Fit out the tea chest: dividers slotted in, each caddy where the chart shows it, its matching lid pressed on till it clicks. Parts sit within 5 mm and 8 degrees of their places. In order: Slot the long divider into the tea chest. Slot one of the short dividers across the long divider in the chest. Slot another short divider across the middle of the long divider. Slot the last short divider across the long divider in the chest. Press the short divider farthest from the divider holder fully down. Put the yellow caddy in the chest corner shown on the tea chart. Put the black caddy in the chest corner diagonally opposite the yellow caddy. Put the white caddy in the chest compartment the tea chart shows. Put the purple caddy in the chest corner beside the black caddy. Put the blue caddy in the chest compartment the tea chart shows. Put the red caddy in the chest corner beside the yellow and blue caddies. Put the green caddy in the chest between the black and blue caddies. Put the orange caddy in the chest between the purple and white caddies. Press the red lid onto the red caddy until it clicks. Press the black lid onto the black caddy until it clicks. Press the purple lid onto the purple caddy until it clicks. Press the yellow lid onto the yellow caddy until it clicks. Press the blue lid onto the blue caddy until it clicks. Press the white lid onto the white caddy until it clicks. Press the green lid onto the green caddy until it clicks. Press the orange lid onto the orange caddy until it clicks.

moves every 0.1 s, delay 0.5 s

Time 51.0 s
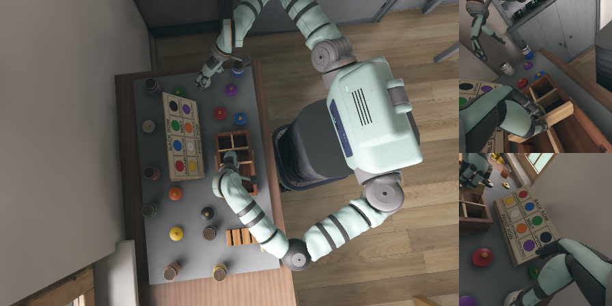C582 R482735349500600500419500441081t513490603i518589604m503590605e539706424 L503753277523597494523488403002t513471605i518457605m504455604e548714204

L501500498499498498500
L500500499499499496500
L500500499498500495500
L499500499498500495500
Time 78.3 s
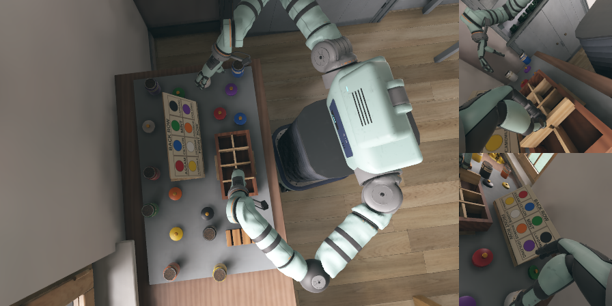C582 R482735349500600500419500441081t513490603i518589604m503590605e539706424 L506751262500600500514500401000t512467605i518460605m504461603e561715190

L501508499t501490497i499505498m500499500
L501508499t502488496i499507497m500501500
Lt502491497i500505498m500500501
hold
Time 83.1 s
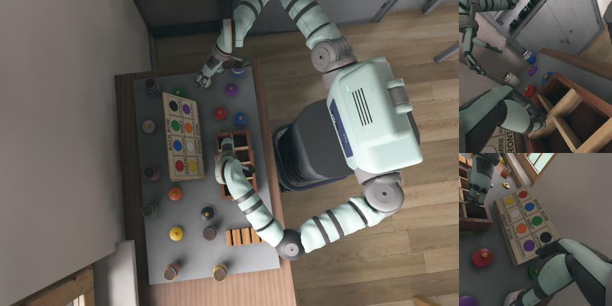C582 R482735349500600500419500441081t513490603i518589604m503590605e539706424 L497758290500600500514500401000t511466605i518460605m503460604e545719211

Lt502492498i499500500m500499501
hold
L501505497t502501500i500492502m500490503
L500503497t502518501i502476503m499475503
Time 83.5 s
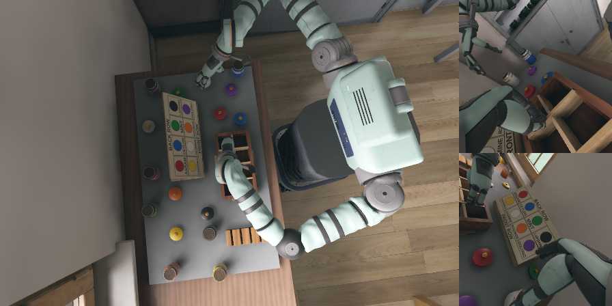C582 R482735349500600500419500441081t513490603i518589604m503590605e539706424 L497758290500600501514501401000t511466605i518462604m503461604e545719211

L500500498t502528500i501466501m499465502
L500498499t501528500i501467501m500469501
L501495500t500518498i499476497
L502492499t500509499
L502484495i499496499
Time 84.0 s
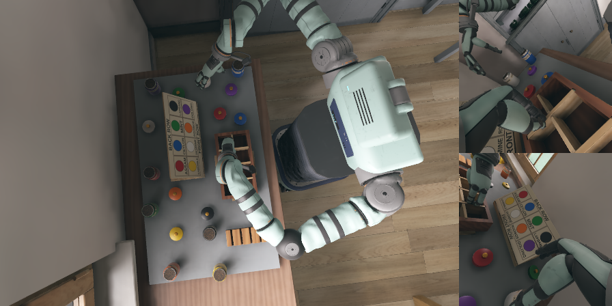C582 R482735349500600500419500441081t513490603i518589604m503590605e539706424 L497758290500600501514501401000t511466605i517460605m503460604e545719211

L501477488500498500500
L500476472500496500500
L498478455500494500500
L497482444500491500500e522487468
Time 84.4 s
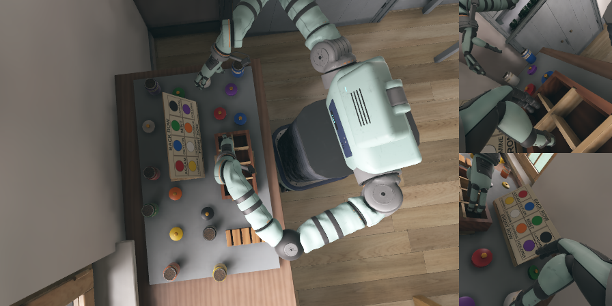C582 R481735349500600500419500441081t513490603i518589604m503590605e539706424 L497758290500600500514500401053t513493605i518428606m503426606e545719211

L497486439500489500500
L497489437500487500500
L497492437500486499500
L497494437500486499500
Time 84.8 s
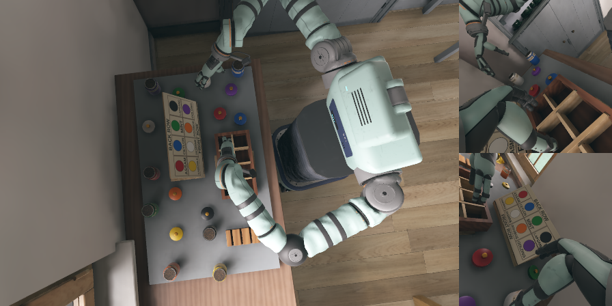C582 R481735349500600500419500441081t513490603i518589604m503590605e539706424 L497750283500600500517500401060t513497605i517424605m503424605e547714206

L497496437499485500500
L497497436499485500500
L497498437500485500500
L497500437500485500500
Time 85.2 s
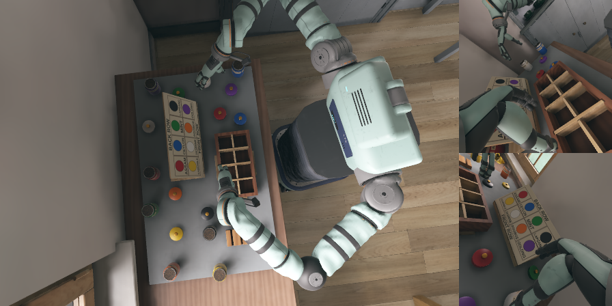C582 R481735349500600500419500441081t513490603i518589604m503590605e539706424 L495743257499600500533501406060t513497605i517424605m503424605e559709191

L497501438499486500500e513497493
L496503438499488500500e508498496
L496505439499490500500
L497508445499492500500
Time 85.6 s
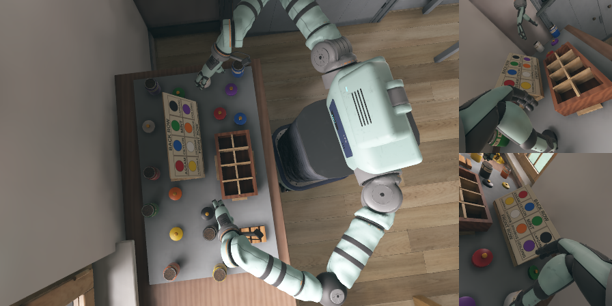C582 R481735349500600500419500441081t513490603i518589604m503590605e539706424 L493742229500600500553500415060t513497605i517424605m503424605e571707182

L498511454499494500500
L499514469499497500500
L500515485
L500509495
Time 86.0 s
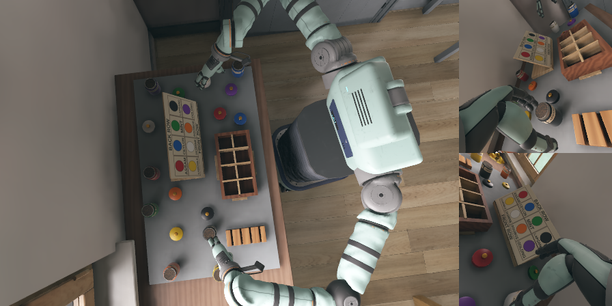C582 R481735349500600500419500441081t513490603i518589604m503590605e539706424 L492743200500600501570501429060t513497605i517424605m503424605e579706178

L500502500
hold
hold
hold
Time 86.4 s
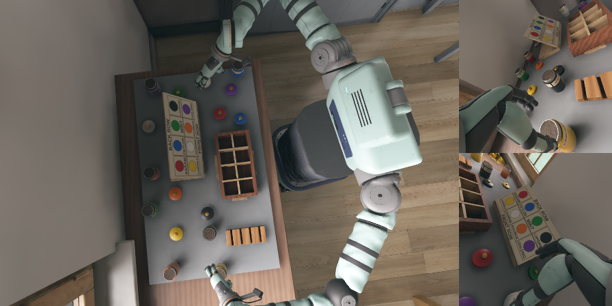C582 R481735348500600500419500441081t513490603i518589604m503590605e539706424 L491748180500600501576500435060t513497605i517424605m503424605e578709178

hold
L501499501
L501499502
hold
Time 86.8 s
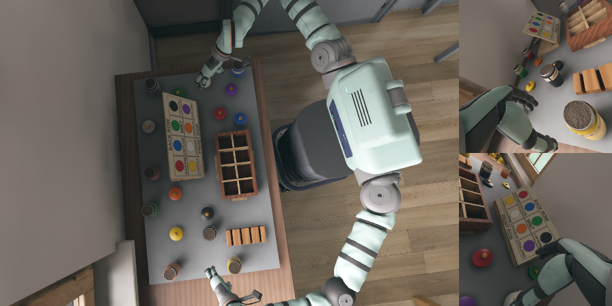C582 R481735348500600500419500441081t513490603i518589604m503590605e539706424 L490751178500600500576500435060t513497605i517424605m503424605e577711178

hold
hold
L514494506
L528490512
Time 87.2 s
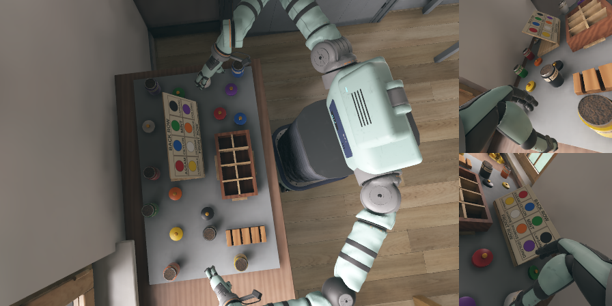C582 R481735348500600500419500441081t513490603i518589604m503590605e539706424 L490751178500600500576500435060t513497605i517424605m503424605e577711178

L537489515
L538493515
L529502512501500500500e526492493
L517509507e515496497
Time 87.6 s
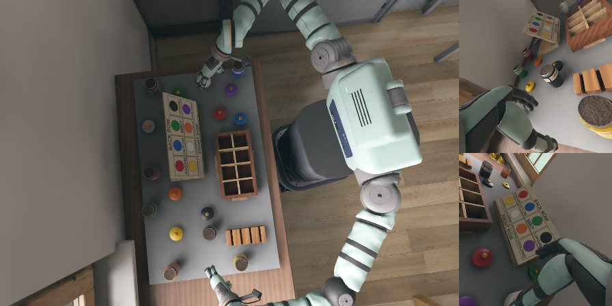C582 R481735348500600500419500441081t513490603i518589604m503590605e539706424 L491751179500600500576500435060t513497605i517424605m503424605e577711178

L507507503
L503501501
hold
hold
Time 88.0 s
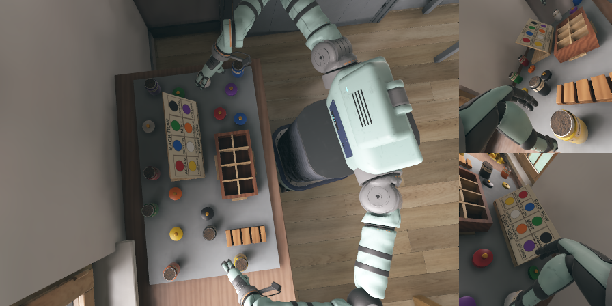C582 R482735349500600500419500441081t513490603i518589604m503590605e539706424 L506748185500600499576500435060t513497605i517424605m503424605e593706173

L501505501
L501512501
L501514500
L501514500
